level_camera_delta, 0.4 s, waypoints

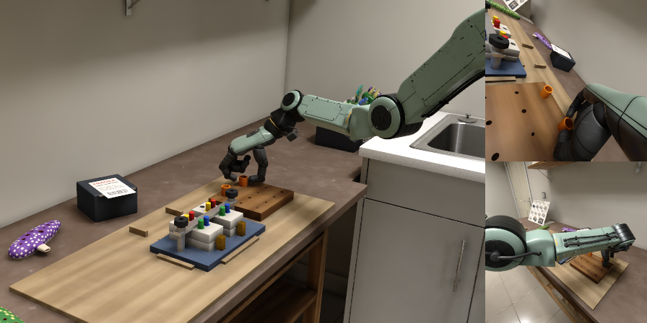R 28 632 1621, -7 100 0, -100 -7 0, 17, tips 22 31 129, 23 80 131, 8 53 89, -13 49 80. Base. Camera 1477, 2 33 94, 100 -5 0

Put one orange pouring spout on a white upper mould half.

R500500500500500500492t500505500i501492500m500500499r500500500 B500500500
